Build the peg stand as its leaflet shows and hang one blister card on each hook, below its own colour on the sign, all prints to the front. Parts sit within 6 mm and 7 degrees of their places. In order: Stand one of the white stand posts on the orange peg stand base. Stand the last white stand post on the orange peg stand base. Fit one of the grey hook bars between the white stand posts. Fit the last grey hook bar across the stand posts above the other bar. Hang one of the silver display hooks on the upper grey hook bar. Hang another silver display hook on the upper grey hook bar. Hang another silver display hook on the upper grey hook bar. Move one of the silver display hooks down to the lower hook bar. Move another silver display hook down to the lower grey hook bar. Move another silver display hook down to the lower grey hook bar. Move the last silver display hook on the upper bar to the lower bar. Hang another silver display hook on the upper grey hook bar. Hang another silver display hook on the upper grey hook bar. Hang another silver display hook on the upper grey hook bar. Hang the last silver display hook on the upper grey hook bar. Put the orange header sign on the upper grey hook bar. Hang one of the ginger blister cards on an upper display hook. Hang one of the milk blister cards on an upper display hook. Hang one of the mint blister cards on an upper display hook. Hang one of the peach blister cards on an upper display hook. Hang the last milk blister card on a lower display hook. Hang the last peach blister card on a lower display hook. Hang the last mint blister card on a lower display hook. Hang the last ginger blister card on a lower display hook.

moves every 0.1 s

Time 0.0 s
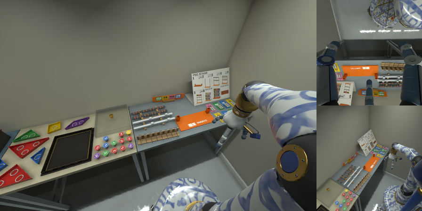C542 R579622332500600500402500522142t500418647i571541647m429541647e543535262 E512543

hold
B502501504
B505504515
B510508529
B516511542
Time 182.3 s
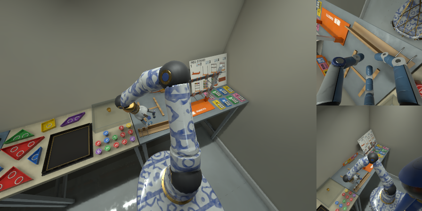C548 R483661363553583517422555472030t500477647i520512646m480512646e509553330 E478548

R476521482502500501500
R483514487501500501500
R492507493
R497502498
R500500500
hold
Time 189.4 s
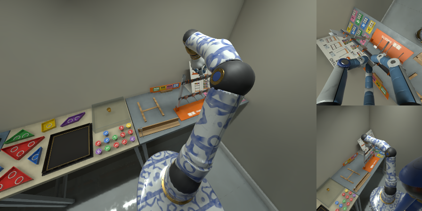C548 R565602410549584523423554466010t500489645i512506646m488506646e543545314 E478548

R496518508
R498518503
R500514499
R500510498
hold
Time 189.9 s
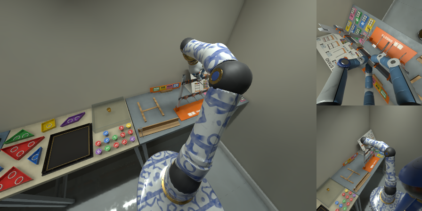C548 R565609411550583524424555467010t500489645i512506646m488506646e543546316 E478548

hold
R501501500
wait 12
Rt500501500i494499498m506499498
Ri499500500m502500500
Rt500499500i501500500m499500500
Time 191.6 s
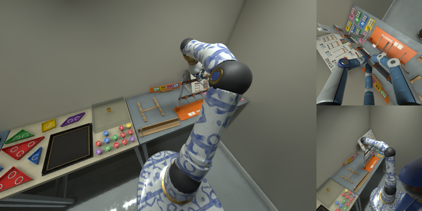C548 R565609411550583524424555467011t500489645i513506646m487506647e543546316 E478548

Rt500498500i501501500m499501500
Rt500497500i502501499m499501499
R500500500t500497500m498502499
Rt500492501i506504500m495504500
Rt500491501m494505500
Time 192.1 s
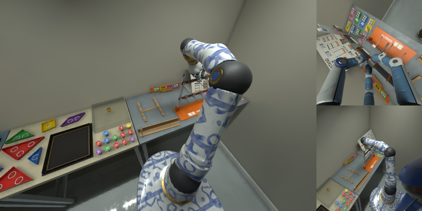C548 R565610411550583524424555467021t500482645i516509646m483509646e543546316 E478548

Rt500493501m496503500
Ri502502501
Rm500501501
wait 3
R499485499499500500500
R498470495499501500500
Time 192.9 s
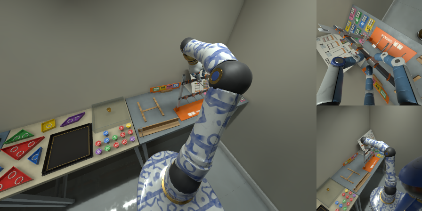C548 R565607411550583523424555466030t500477646i520511647m480512647e542546315 E478548

R491464484496503500500
R484467472493506500500
R474477465491507499500
R467489463490507497500
R463504465490506496500e487496496
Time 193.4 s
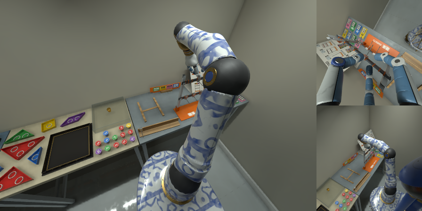C548 R556594399552585511422553467030t500477646i520511647m480512647e535542310 E478548

R460516469491505496500
R460525474493504496500
R460530478494503497500
R461533480495502497500
R463535482497501497500
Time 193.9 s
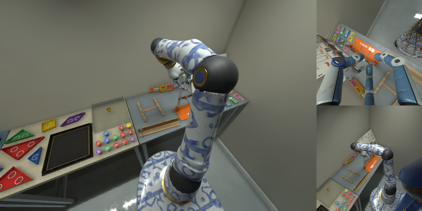C548 R533606383559580496424555466030t500477646i520511647m480512647e529541311 E478548

R463537484498500498500
R463537485499500499500
R463537485e493509518
R463537485500499500500
R464537486501499500500
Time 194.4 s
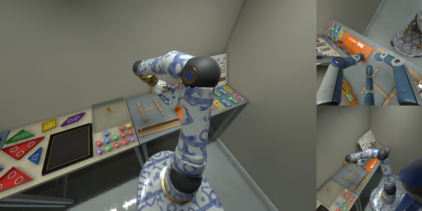C548 R513626374562578496426557464030t500477646i520511647m480512647e524546320 E478548

R464537486502499500500
R463537486503499501500
R463536486504499502500
R463536485505498503500
R462535485505498504500e481515515
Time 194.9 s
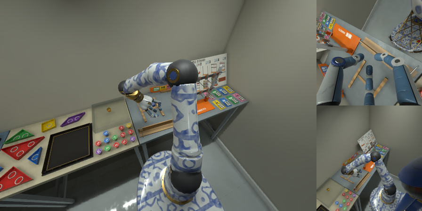C548 R493646367562579502426559467030t500477646i520511647m480512647e514553330 E478548

R461534484506498505500e479516514
R461532484507498505500e477514510
R464529483507498505500e476512506
R468525484507498506500e478510504
R474519487506499505500
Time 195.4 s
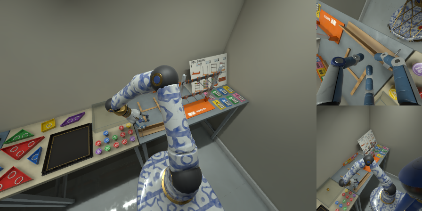C548 R473663358555582514423557471030t500477646i520511647m480512647e501560335 E478548

R481513491505499504500
R490506495
hold
R501500500500500501500
hold
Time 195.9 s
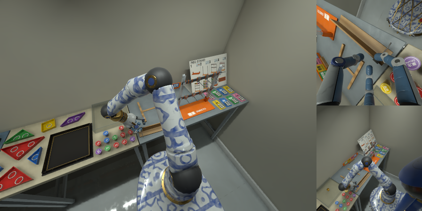C548 R468666356552583518421555473030t500477646i520511647m480512647e497562335 E478548

hold
hold
hold
R499509501
R499517501500501501500
R499519501
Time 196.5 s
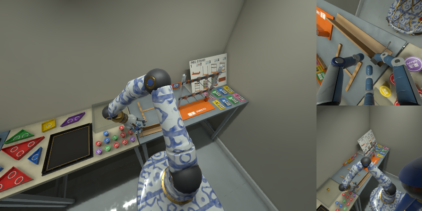C548 R468671356552584517420555474030t500477646i520511647m480512647e496564336 E478548

R499516500
R499509500501500500500
R500503500
hold
Rt500502501i497498500m503498500
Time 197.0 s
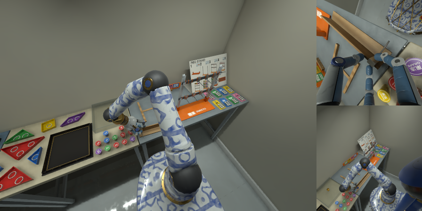C548 R468675356552583518421555474030t500477646i520511647m480512647e494566338 E478548

Rt500507501i496497500m505497500
Rt500505500i495497500
Rt500506500i495497500m505497500
Rt500502499i497499499m503498499
Rt500504498i495498497m505497497
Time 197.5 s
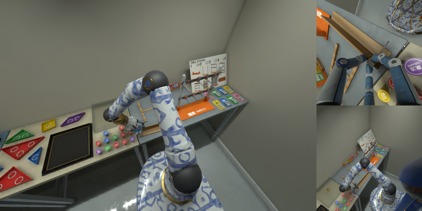C548 R468675356552584518421555474016t500484646i514508647m486508647e494566338 E478548

Rt500507497i492495496m509495496
Rm508495496
hold
Ri492497497
Rm507497497
hold
Ri493498496
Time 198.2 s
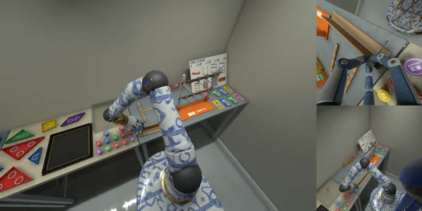C548 R468674356552583518421555474011t500488645i513506646m488506646e494566338 E478548

hold
hold
R500491500
R501482500
R501478500m507498497
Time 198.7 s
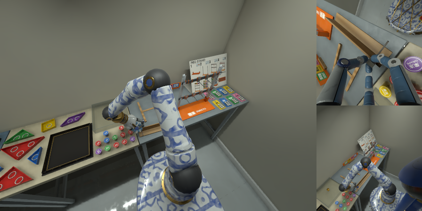C548 R468670356552584518420555474010t500488645i513506645m488506646e496564336 E478548

R500481500m508498496e508491495
R500488500
Ri492498497
hold
hold
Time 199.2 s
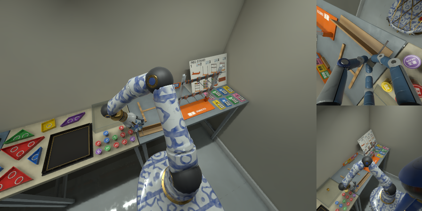C548 R468666356552584518420555474010t500488645i513507646m488506646e498561335 E478548

hold
R507485504499499501500
R517471506497498502500
R532467501492500502500
R543471495487502502500
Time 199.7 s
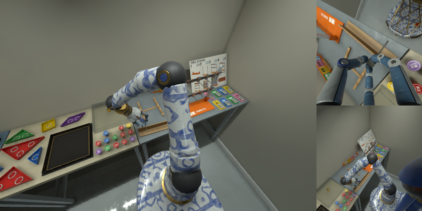C548 R477655357549586512419550470010t500488645i513507646m488506646e507554330 E478548

R549474496486504502500e542480480
R552476500487505501500e538484480
R551475507490504500500m508498497e531486479
R549474514493502500500e525488478
R546473519e520489479
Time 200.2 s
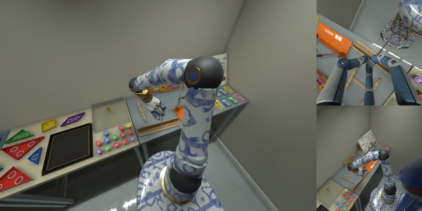C548 R504641360546588494416542466011t500488645i513507646m488507646e525544317 E478548

R544472522499501500500m508498496e516491481
R541470526501500500500
R540470528502499500500i491498496
R538470530503498500500
R536469531504498500500
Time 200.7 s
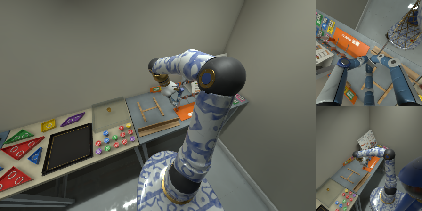C548 R525625375545589497416541466010t500488645i513507646m488507646e532540309 E478548

R534469532505497500500
R533469533506497500500t500502499
R533469533507497500500
R532469534507497500500e512504503
R529471533507497500500e513505506
